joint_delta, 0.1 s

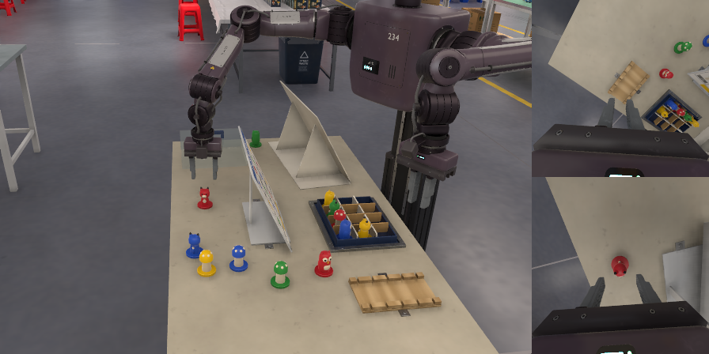R joints 93 42 -124 75 -59 10 75, 540 -314 112, -1 0 -100, -78 63 0, 56. L joints 136 67 -136 106 -83 15 -54, 437 382 312, 0 0 -100, 5 -100 0, 20. Torso joints 839. Base. Camera 1290 903 840, -56 -69 -46, -78 62 3

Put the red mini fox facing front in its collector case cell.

R466484500470523497494500 L500500500500500500500500 B500500500
